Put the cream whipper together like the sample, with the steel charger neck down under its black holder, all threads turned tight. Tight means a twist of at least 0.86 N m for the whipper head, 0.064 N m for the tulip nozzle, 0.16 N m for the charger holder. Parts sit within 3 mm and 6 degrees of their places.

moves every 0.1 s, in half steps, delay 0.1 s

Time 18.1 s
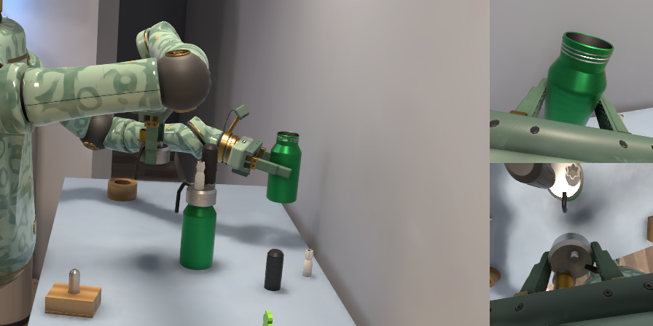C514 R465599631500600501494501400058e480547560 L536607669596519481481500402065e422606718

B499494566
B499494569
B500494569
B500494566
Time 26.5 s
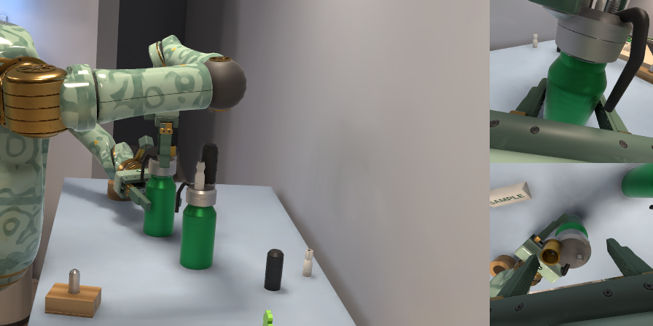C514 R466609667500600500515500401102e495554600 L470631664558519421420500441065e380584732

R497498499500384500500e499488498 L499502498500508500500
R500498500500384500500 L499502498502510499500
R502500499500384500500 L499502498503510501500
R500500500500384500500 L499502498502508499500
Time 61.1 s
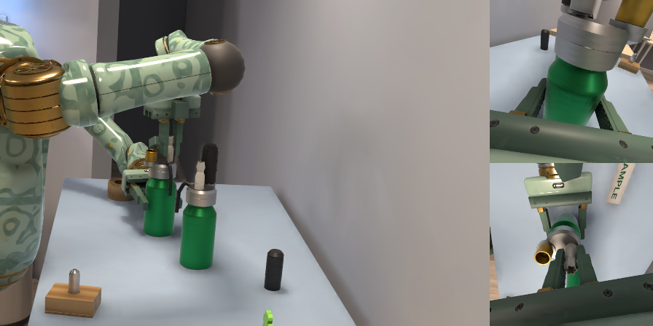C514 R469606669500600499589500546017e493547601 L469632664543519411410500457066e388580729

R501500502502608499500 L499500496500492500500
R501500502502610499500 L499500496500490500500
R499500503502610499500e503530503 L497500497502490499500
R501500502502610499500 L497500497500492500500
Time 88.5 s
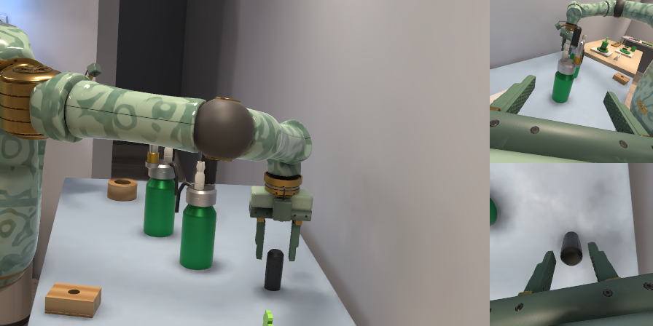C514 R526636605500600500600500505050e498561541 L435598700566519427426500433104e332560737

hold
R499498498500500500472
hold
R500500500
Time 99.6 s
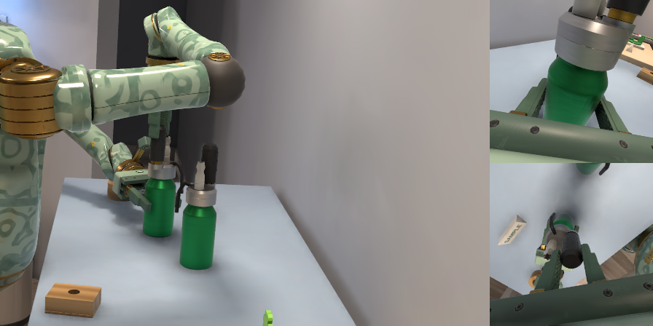C514 R464594660500600499447499415030e494552596 L470632664561519423422499438065e378587731

R502500499502618499500 L500498500502490499500
R502500499502610499500 L500498500499490498500
R502500499502568499500
R500500500502524499500
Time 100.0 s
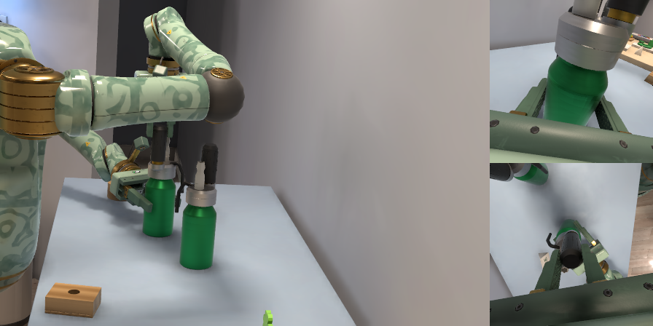C514 R464594660500600500403500475030e494559597 L470632664566519428426499432065e375589731

hold
hold
R500500500500500500510
R502500499500500500508
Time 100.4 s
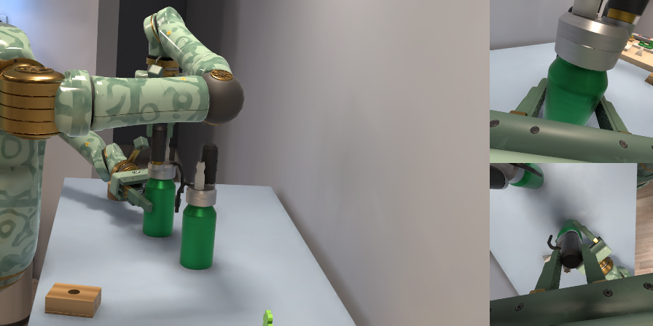C514 R464594660500600500401500485030e494559597 L470632664567519428427499432065e374590731

hold
hold
R497500499502492499500
R496500501500450500500 L497498499500504500500
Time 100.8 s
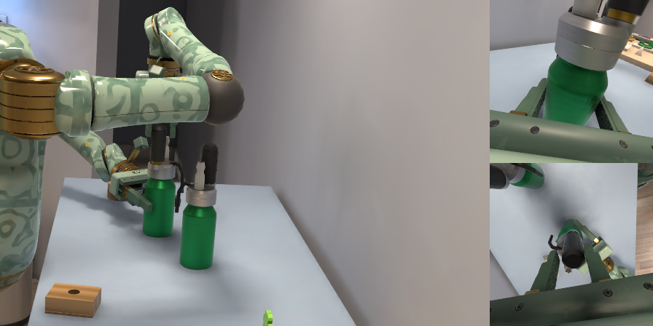C514 R464594660500600500401500484038e494559597 L470632664567519428427500432065e374590731

R496500501499406498500 L497498499500508500500e517480501
R496500501499388498500 L497498499502510499500e521478501
R496500501500384500500 L499498498502510499500
R496498501500382500500 L499498498500510500500
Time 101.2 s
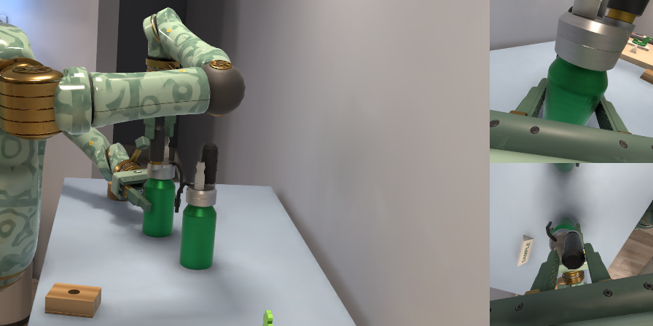C514 R464595660500600500435500424038e494555597 L469632664562519424423500437065e377587732

R496496501499384498500 L497498499500510500500
R496498499499384498500 L497498499500510500500
R496500499500384500500 L497498499500510500500
R498500501500384500500 L497498499502510499500
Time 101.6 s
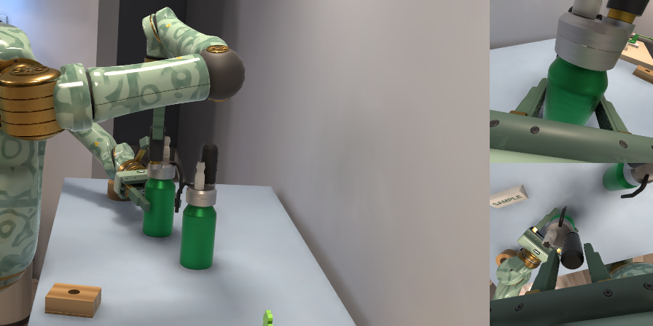C514 R463594661500600500519500402038e494549596 L469632664556519419418500443065e380585731

R498498501500384500500e497486499 L499500498502510499500
R496498499500384500500 L499500498500510500500
R496498501502382499500 L497500499500510500500
R496498501502384499500 L497498499502510499500
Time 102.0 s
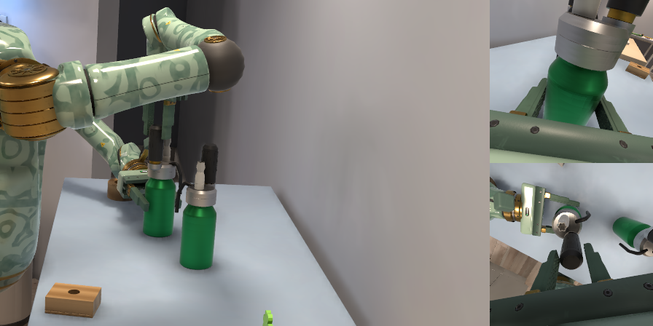C514 R462594661500600500589500454038e493545595 L469632664549519415414500450065e384583730

R497498499499384498500 L497500499502510499500
R497500499499382498500 L497500499500510500500
R496498501499384498500 L498500501500510500500
R496498501499384498500 L497500499502512499500
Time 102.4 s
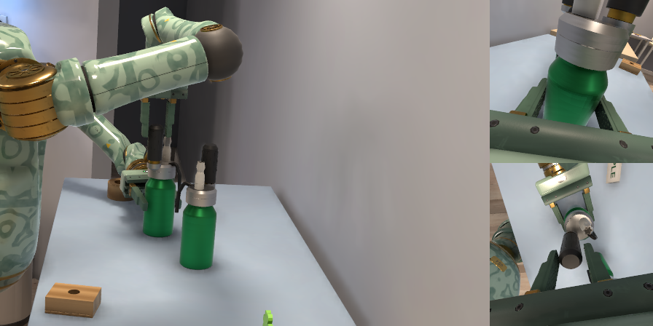C514 R462595661500600500591500541038e492540595 L469632663542519411410500457065e387582729

R496498501500384500500 L497500499502510499500
R498500501500384500500 L497500499500510500500
R498498501499384498500 L497500499500510500500
R496500501499384498500 L500500500500510500500
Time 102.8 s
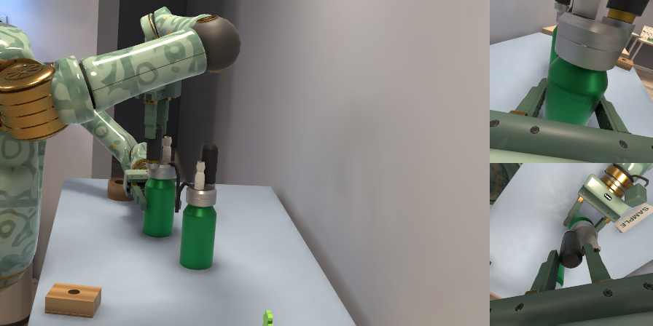C514 R462594661500600500525500597038e491536595 L468632663535519408407500464065e390582727

R497498503500384500500e498496501 L500500500500510500500
R498498501498384501500 L499500498502510499500
R498500501499382498500 L499500498502510499500
R498500501499382498500 L497500499500510500500
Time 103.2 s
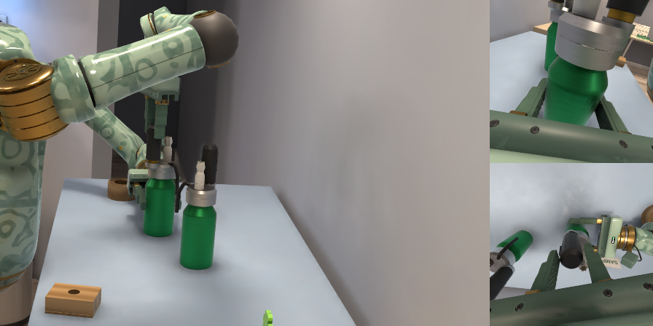C514 R461594662500600500440500580038e490534595 L468632663527519406404500472065e393581726

R498498501499392498484 L497500499500510500500
R498498501500434500500
R498500501500478500500
hold
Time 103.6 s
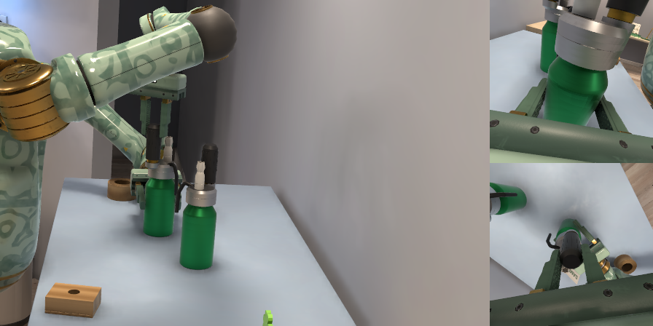C514 R461594662500600500404500529030e489532595 L468632663522519404403500477065e396581724

R499500498500508500500
R499500498501548502500 L501500497502496499500
R501500497501588502500 L501500497502492499500
R501500497501604502500 L501500497500490500500
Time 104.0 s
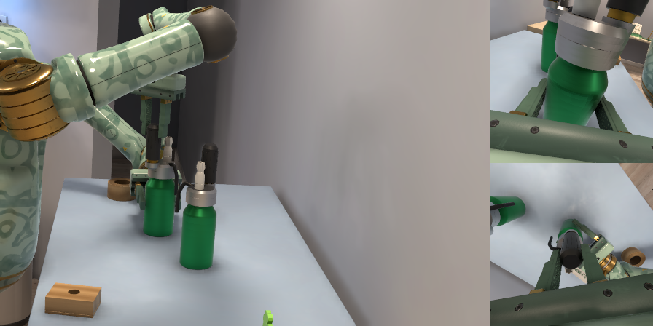C514 R461594662500600500414500551030e489532595 L468632663524519405403500476065e395581724

R501500497501608502500 L502500499500490500500
R502500499503608501500 L502500499500490500500
R502500499503610501500e508516498 L500500500500490500500
R502500499503608501500 L500500500500490500500
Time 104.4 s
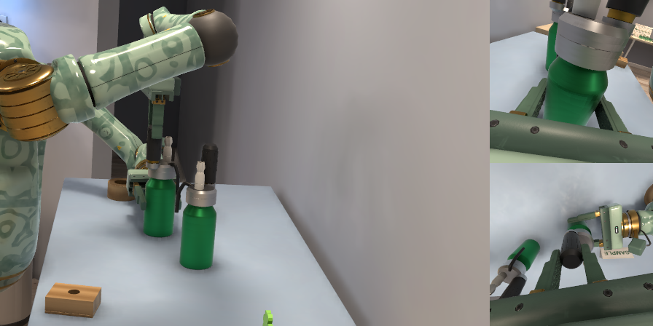C514 R461594662500600500480500598030e489534595 L468632663531519407405500468065e392582726

R502500499503610501500 L500500500500490500500e489494506
R502500499503610501500 L500500500500490500500e489494506
R502500499503608501500 L500500500502490499500e485500507
R502500499502608499500 L500500500502490499500
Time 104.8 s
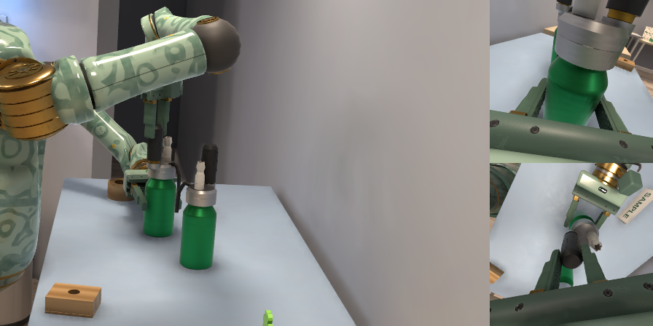C514 R462594661500600500560501580030e491537595 L469632663538519409408500461065e390581727

R502500499502608499500 L500498500500490500500
R502500499502608499500e506520500 L500498500500490500500
R502500499502608499500 L500498500500490500500
R502500499503608501500 L500498500500492500500
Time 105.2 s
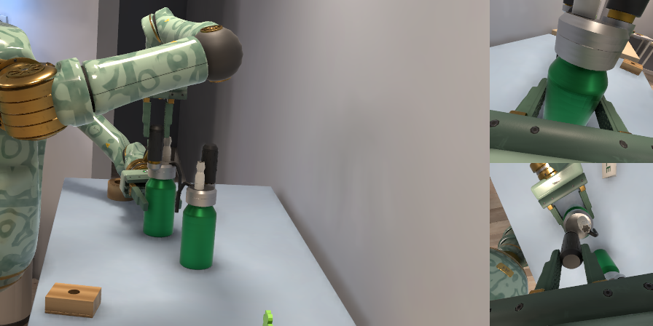C514 R462595661500600500600500510030e492540595 L469632663545519413411500454065e386582729

R501500497503610501500 L500498500500492500500
R499500498500610500500 L500498500500490500500
R500500500501608502500 L498498501500490500500
R500502500501608502500e505528503 L498498501500490500500
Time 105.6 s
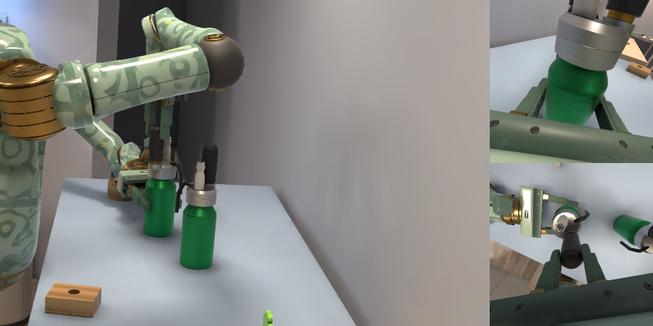C514 R463595661500600500574500432030e493544595 L469632664551519416415499448065e383583730

R501502497501608502500 L500498500500490500500
R501502497503608501500 L500498500502490499500
R502502499503610501500 L500498500500490500500
R503502501501610502500 L500498500500490500500
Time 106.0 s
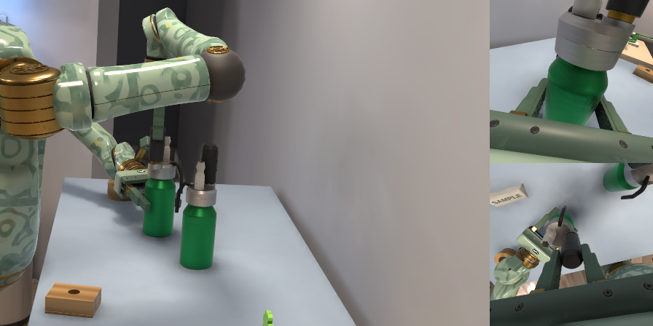C514 R463595660500600500510500400030e494549596 L469632664557520420418500442065e380585731

R502502499501608502500 L500498500500492500500
R502502499502608499500 L500498500502492499500
R502502499502608499500 L500498500502490499500
R500502500502608499500e500534506 L500498500499490498500
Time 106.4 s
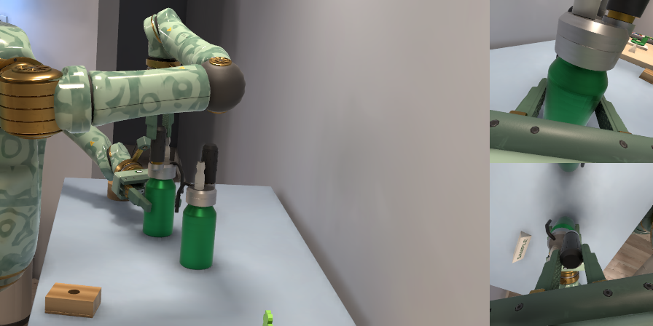C514 R464595660500600500425500434030e494554596 L470632664563520425423499436065e377587731

R500502500502602499500 L499498498499492498500
R503502501500562500500 L499498498500494500500
R500502500500520500500
R500502500
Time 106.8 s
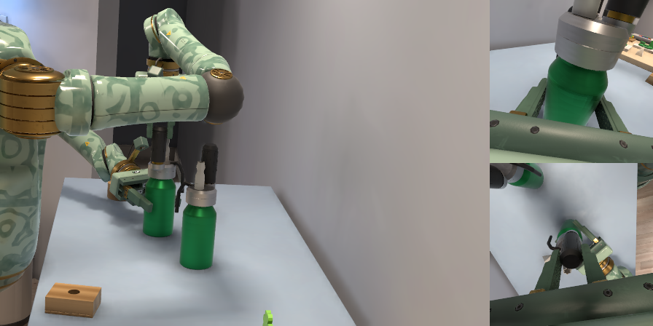C514 R464595660500600500401500487030e494559598 L470632664567519428427499431065e374589731

hold
R500502500502500499510
R500502500502500499508
R500502500500498500500
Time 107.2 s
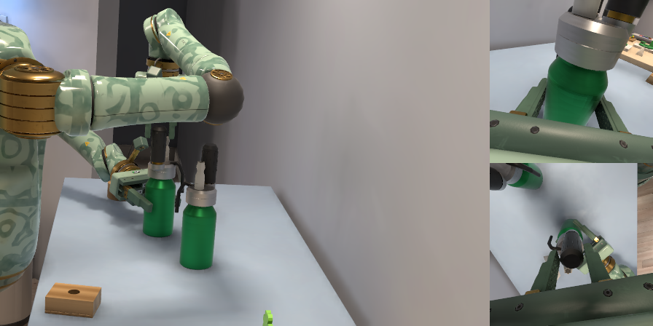C514 R464595660500600500401500488040e494559597 L470632664567519428427500432065e374589731

hold
R497498499500490500500 L497498499500502500500
R497498499500450500500 L497498499500506500500
R496498499500406500500 L497498499500508500500
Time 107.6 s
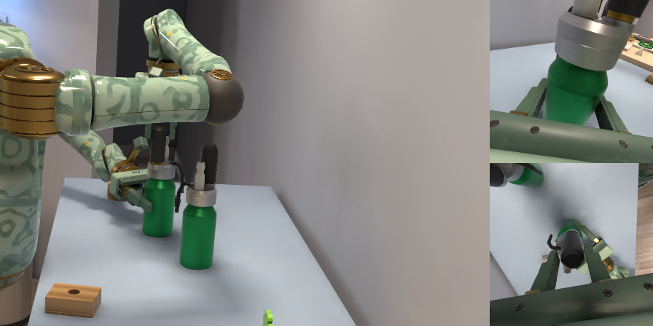C514 R464595660500600500402500479038e494559597 L470632664566519428426500432065e374589731

R496496499500388500500 L499498498500510500500
R496498499499384498500 L499498498500510500500
R498498501499382498500 L499498498500510500500
R498498501500382500500 L497498499500510500500
